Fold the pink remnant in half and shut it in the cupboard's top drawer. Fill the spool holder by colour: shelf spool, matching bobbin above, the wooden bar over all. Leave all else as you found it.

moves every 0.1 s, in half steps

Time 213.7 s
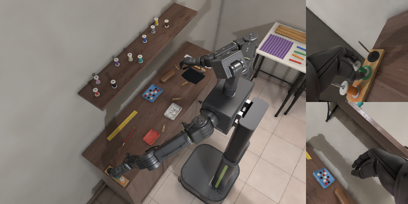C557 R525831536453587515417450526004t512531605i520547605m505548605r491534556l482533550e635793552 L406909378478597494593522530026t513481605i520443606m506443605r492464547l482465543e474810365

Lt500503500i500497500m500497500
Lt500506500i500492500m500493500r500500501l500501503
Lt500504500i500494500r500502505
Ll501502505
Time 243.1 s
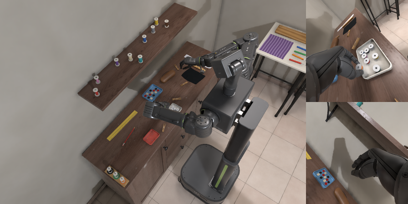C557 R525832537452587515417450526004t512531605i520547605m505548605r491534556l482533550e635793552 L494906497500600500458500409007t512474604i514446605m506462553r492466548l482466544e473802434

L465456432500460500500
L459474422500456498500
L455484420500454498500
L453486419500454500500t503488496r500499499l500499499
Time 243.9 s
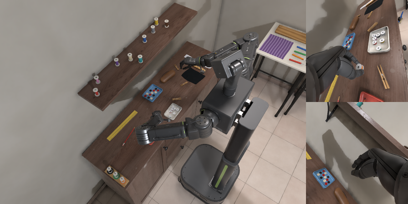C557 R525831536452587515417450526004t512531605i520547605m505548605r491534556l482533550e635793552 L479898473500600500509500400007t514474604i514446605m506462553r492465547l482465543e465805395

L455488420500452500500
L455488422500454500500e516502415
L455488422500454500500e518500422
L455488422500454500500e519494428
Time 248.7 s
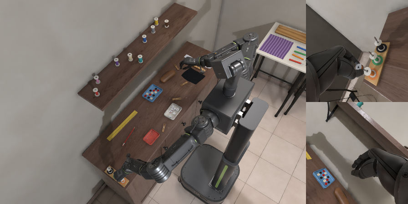C557 R525831536453587515417450526004t512531605i520547605m505548605r491534556l482533550e635793552 L418894370500600500595500531007t513474605i514446605m506462553r491464547l482465543e483797346

L504526501
L502534499
L502536500
L504534501
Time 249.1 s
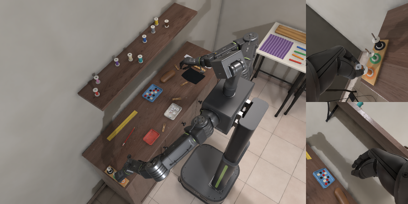C557 R525831536453587515417450526004t512531605i520547605m505548605r491534556l482533550e635793552 L418900370499600500595501531007t513474605i514446605m506462553r491464547l482465543e481799349

L504524501
hold
L502504500
hold
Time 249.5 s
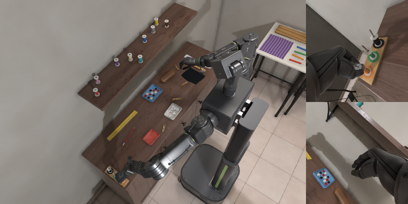C557 R525831536453587515417450526004t512531605i520547605m505548605r491534556l482533550e635793552 L418903370499600500595501531007t513474605i514446605m506462553r491464547l482465543e481801351

hold
hold
Lt501494498i500506498
Lt500501500i500501500
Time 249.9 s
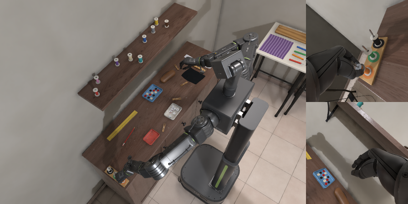C557 R525831536453587515417450526004t512531605i520547605m505548605r491534556l482533550e635793552 L418903370499600500595501531008t513474604i513446605m506462553r491464547l482465543e480801351

Li500499500
Lt500502500i501499500
Lt500502500i500498500
Lt500503500i500497500
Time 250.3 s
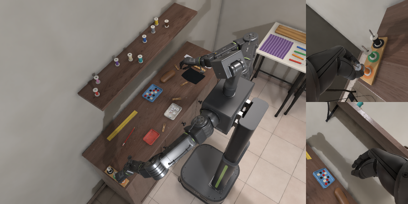C557 R525831536453587515417450526004t512531605i520547605m505548605r491534556l482533550e635793552 L418903370499600500595501531011t513476605i514444605m506462553r491464547l482465543e480801351

Lt500505500i500495500m500501504r500500501l500501503
Li499498500m500502506r500502505
Li499499500m500502506r500501504l500502505
Lm500500505
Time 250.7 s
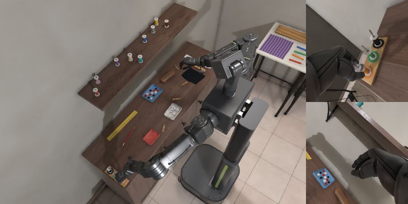C557 R525831536453587515417450526004t512531605i520547605m505548605r491534556l482533550e635793552 L418903370499600500595501531016t513481605i513441605m506464558r491465551l481467547e480801351

Lm500500504r500500502l500500502
Lm500499503l501500501
Lr500500502l501500501
hold
Lr500500502l500500501
Ll500500501
L502492500
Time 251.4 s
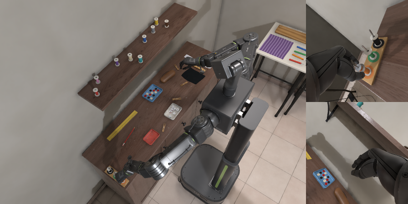C557 R525831536453587515417450526004t512531605i520547605m505548605r491534556l482533550e635793552 L418903370499600500595501531017t513481605i513441605m506463562r491466554l482467549e480801351

L502466500
L503434503r500501501
L516416520500504500500
L535418545500510500500
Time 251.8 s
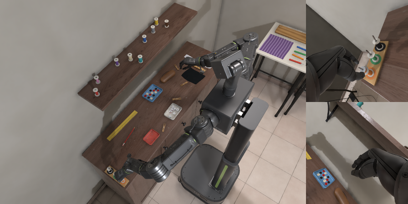C557 R525831536453587515417450526004t512531605i520547605m505548605r491534556l482533550e635793552 L418895371499600500595501530017t513481605i513441605m506463562r491466555l482467550e483797346

L554444574500518500500
L567472598500524500500
L574492612500528500500
L577500617500528498500
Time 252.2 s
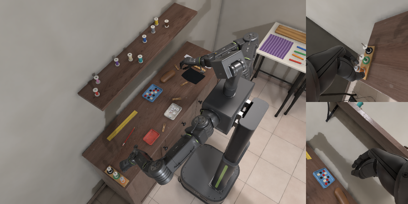C557 R525831536453587515417450526004t512531605i520547605m505548605r491534556l482533550e635793552 L428888385499600500598501519017t513481605i513441605m506463562r491466556l482467550e486795344

L580502615500528498500
L582502616502528499500
L582502616502528500500e468520540
L581502618502528500500e464524549
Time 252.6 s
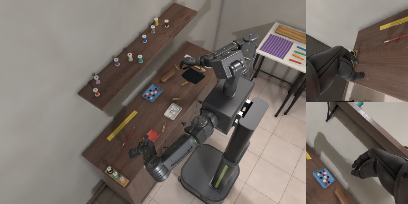C557 R525831536453587515417450526004t512531605i520547605m505548605r491534556l482533550e635793552 L442888405499600500600501503017t513481605i513441605m506463562r491466556l482467550e482798348

L579502617500528500500e460526558
L580504615500528498500e460530565
L580504615500528498500
L580502613500528498500
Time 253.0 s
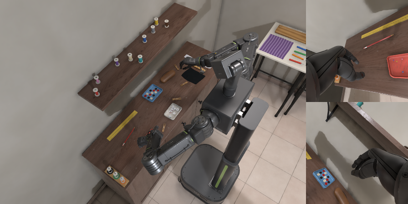C557 R525831536453587515417450526004t512531605i520547605m505548605r491534556l482533550e635793552 L455889425499600500599501486017t513481605i513441605m506463562r491466556l482467550e475803359

L580502615500528500500
L580502615500528500500e469540596
L580502615500528500500e472536602
L580504615500528498500e477534606
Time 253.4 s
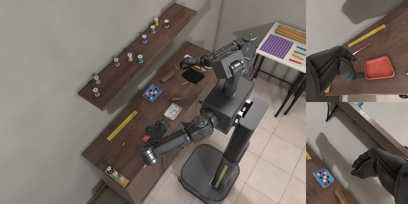C557 R525831536453587515417450526004t512531605i520547605m505548605r491534556l482533550e635793552 L468890444499600500595501470017t513481605i513441605m506463562r491466556l482467550e470809374

L580508613500528498500e487540608
L580512613500530498500e494540612
L578520613502530500500e503540612
L579526611502530500500e512540614
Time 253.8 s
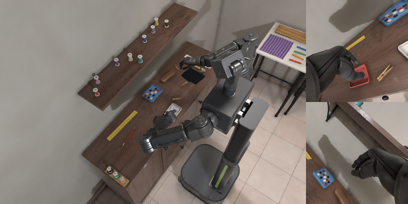C557 R525831536453587515417450526004t512531605i520547605m505548605r491534556l482533550e635793552 L482892464500600500589500455017t513481605i513441605m506463562r491466556l482467550e469816393

L577534611502530500500e521540612
L575540608500530498500e530540608
L570548603500530498500e536540601
L563554591502526500500e543542588
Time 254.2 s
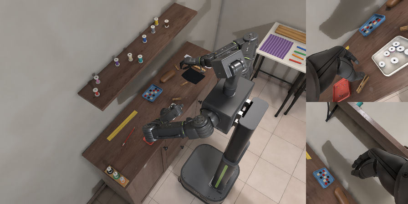C557 R525831537453587515417450526004t512531605i520547605m505548605r491534556l482533550e635793552 L494899483500600499580499440017t513481605i513441605m506463562r491466556l482467550e473823412

L545562562502518500500e539538563
L525562533502510500500
L510544511
hold
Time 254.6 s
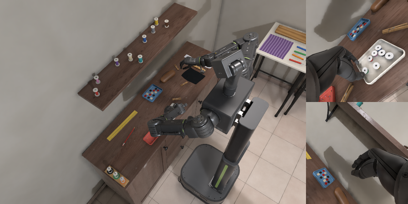C557 R525832537453587515417450526004t512531605i520547605m505548605r491534556l482533550e635793552 L501909491500600500575500433017t513481605i513441605m506463562r491466556l482467550e479829420

hold
hold
hold
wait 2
L499500496
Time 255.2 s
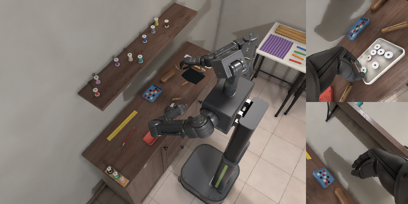C557 R525831537453587515417450526004t512531605i520547605m505548605r491534556l482533550e635793552 L500910491500600500574500433017t513481605i513441605m506463562r491466556l482467550e480830420

L497500495
hold
hold
hold
L501516496
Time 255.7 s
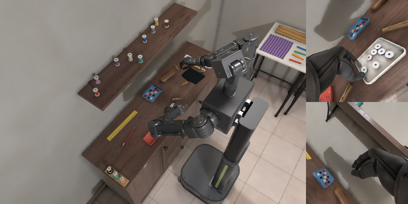C557 R525831537453587515417450526004t512531605i520547605m505548605r491534556l482533550e635793552 L500910491500600500574500433017t513481605i513441605m506463562r491466556l482467550e479830420

L503530497
L503538497500502498500
L500534498
L500524498
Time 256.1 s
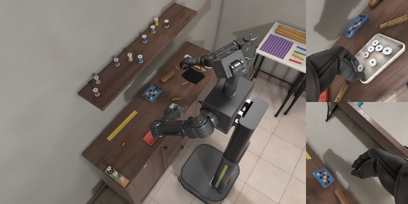C557 R525831537453587515417450526004t512531605i520547605m505548605r491534556l482533550e635793552 L500915491501600500574500433017t513481605i513441605m506463562r491466556l482467550e481832420

hold
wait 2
L501502496
Li500499500
Lt500495500i500505500
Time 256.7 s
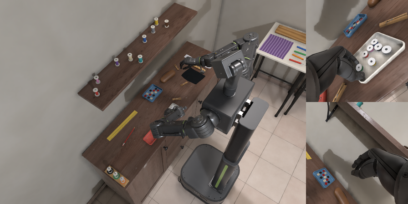C557 R525831537453587515417450526004t512531605i520547605m505548605r491534556l482533550e635793552 L500916491500600500574500433016t513481605i513441605m506463562r491466556l482467550e482833420

hold
Lt500495500
Lt500495500i501506500
Lt500496500i501506500
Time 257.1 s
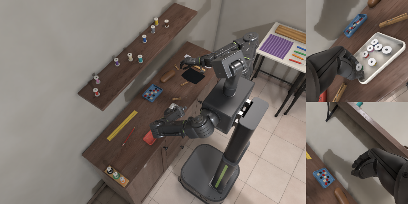C557 R525831537453587515417450526004t512531605i520547605m505548605r491534556l482533550e635793552 L500916491500600500574500433010t513476605i512444606m506463562r491466556l482467550e482833420

Lt500495500
Lt500497499i501506498
Lt500492497i501510496m500500498r500500498l501500499
Lt501488496i502513496m500500497l501500498
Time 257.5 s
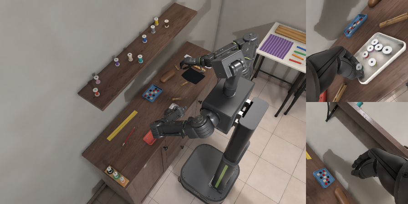C557 R525831537453587515417450526004t512531605i520547605m505548605r491534556l482533550e635793552 L500916491500600500574500433008t513475605i513446605m506463562r491467555l482467550e482833420

Lr500500497
Lm500500497l501500498
Lr500500498l501500498
Lm500500497r500500498
Lr500500498l500500498
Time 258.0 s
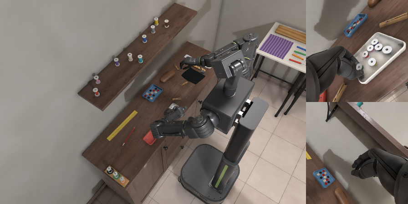C557 R525831537453587515417450526004t512531605i520547605m505548605r491534556l482533550e635793552 L500916491500600500574500433007t513474604i513447605m506463557r492467552l483467546e482833420

hold
Lm500500498r500500498l500500498
L503498497
L502474499e489484504
L499448496500498500500m500500498r500499498l500499499e478470499
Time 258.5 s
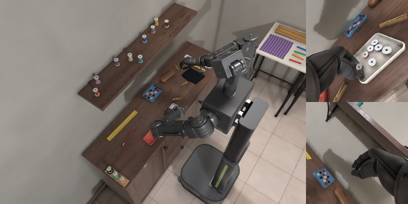C557 R525832537453587515417450526004t512531605i520547605m505548605r491534556l482533550e635793552 L500914491501600500574500433007t513474604i513447605m506463555r492467549l482467544e482833420

L491422488500496500500t501492498i501508498
L480416473500492500500t501493498i500506498r500499499
L459430445500484500500t502492498i501508498r500499500l500499500
L438450422500476500500t501491497i501509497r500499500e462462427
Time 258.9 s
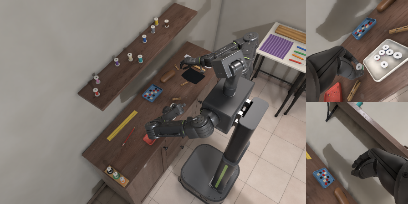C557 R525831537452587515417450526004t512531605i520547605m505548605r491534556l482533550e635793552 L496902486500600501578500437007t513474604i513446605m506463553r492466548l482466544e476826415

L424468404500472500500t501489497i502511497m500499500r500499499l500499499e467466414
L417478398498468500500t501488496i502512496e471464407
L416482396498468500500r500499499e479468405
L418482396498468500500e484464404
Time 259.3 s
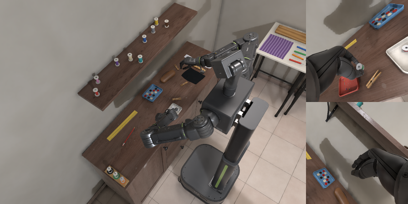C557 R525831536452587515417450526004t512531605i520547605m505548605r491534556l482533550e635793552 L482898469501600500588499452007t514474604i513447605m506462553r492465547l482465543e470820400

L418482396500468500500e489464405
L418482396500468502500e495462406
L418482396500468502500e501462410
L418480396500468502500t500491497i501509497e506460413
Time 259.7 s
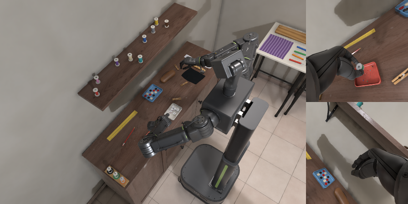C557 R525831536453587515417450526004t512531605i520547605m505548605r491534556l482533550e635793552 L468895452500600501595500469007t514474604i513447605m506462553r492464547l482465543e469814384

L418480396500468500500t500494499i501506499
L418480396498468500500t500495499i501505499m500501501r499500501l500500501
L418482396498468500500t500493498i501507498
L418482396500468502500t500495499i501505499m500501502r500500502l501501502
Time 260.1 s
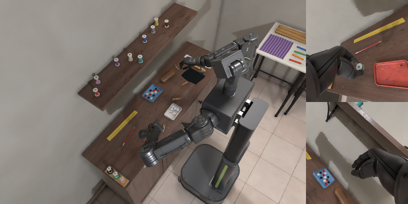C557 R525831536453587515417450526004t512531605i520547605m505548605r491534556l482533550e635793552 L453892435501600500599499488007t513474604i513446605m506463554r491464548l481465543e471807369

L418482396500468502500
L418482396500468500500e521468447
L417480398500468500500m500500501e519466453
L419480399500468500500
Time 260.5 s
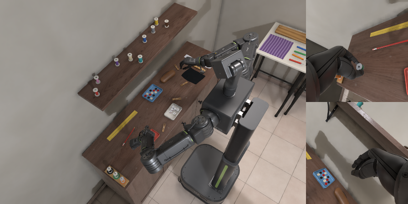C557 R525831536453587515417450526004t512531605i520547605m505548605r491534556l482533550e635793552 L439889418501600501600499506008t513474604i513446606m506463555r492464549l482466545e475802359

L419480399500468502500
L420480397500468502500
L418484396498472501500
L418486396498476500500i500507498r500501501
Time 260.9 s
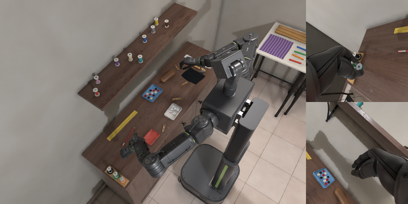C557 R525831536453587515417450526004t512531605i520547605m505548605r491534556l482533550e635793552 L424886400501600500597499524008t513474604i513446606m506463555r492464549l482466545e478798353

L417490398500482500500t501493498i501508498r500501500
L419496399500488502500t501492498i501509498m500499499r500500499
L422506402t501491497i502510497l500499499
L430518412t501490497i502511497m500499498r500499498
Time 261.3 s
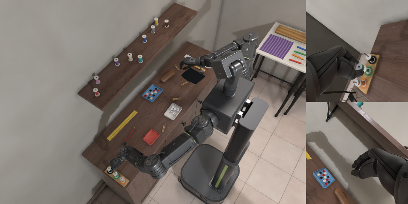C557 R525831536453587515417450526004t512531605i520547605m505548605r491534556l482533550e635793552 L410886384501600500595499531007t513474604i513446605m506462555r492465549l482465544e480797351

L453534438t501488496i502512496e484510523
L477544468l500500499e483516527
L492534490500500502500
hold
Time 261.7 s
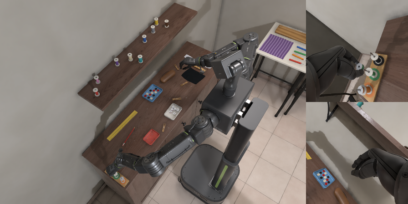C557 R525831536453587515417450526004t512531605i520547605m505548605r491534556l482533550e635793552 L405893378500600500595500531007t513474604i513447605m506462553r492464548l482465543e477800354

Lt500491497i501509497m500500499r499499499
Lt500494499i501506499
Lt500496499i501505499m499501501r500500501l500500501
Lm499501502r500501502
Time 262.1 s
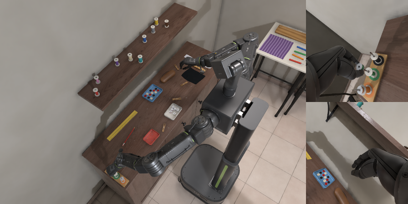C557 R525831536453587515417450526004t512531605i520547605m505548605r491534556l482533550e635793552 L405893378500600500595500531008t513475604i513446606m505463553r492464548l482465543e477800355

Lm500501503l500501502
Lt500495499
L504498501
hold
L504498501
hold
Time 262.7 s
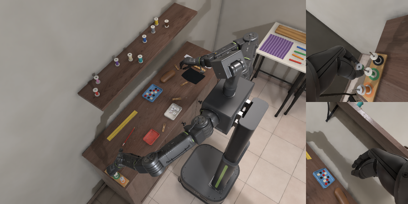C557 R525831536453587515417450526004t512531605i520547605m505548605r491534556l482533550e635793552 L406893378500600500595500531008t513475604i513446606m506463556r491465549l482466545e477800355

hold
L506502501502500500500
L508508502504500501500
L508516502
L506522499
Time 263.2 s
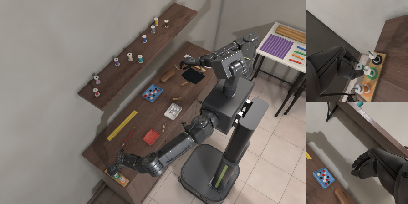C557 R525831536453587515417450526004t512531605i520547605m505548605r491534556l482533550e635793552 L406895378500600502595500531008t513475604i513446606m506463556r491465549l482466545e477801355

L504530501
L502536500
L504536501t501495499i500506498r500500501
L504530501t502494498i501508497
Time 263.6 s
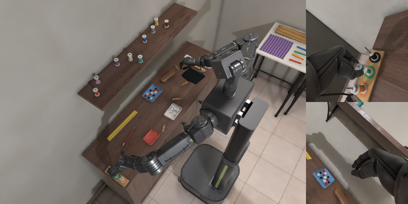C557 R525831536453587515417450526004t512531605i520547605m505548605r491534556l482533550e635793552 L406901378500600502595500531007t513474604i513445606m506463556r491465550l482466545e476804358

L504518501t502495499i500506498
Lt502494498i501507498
Lt501493498i501508498m500499499r500500499
Lt501492498i502510498r500500498l501499499
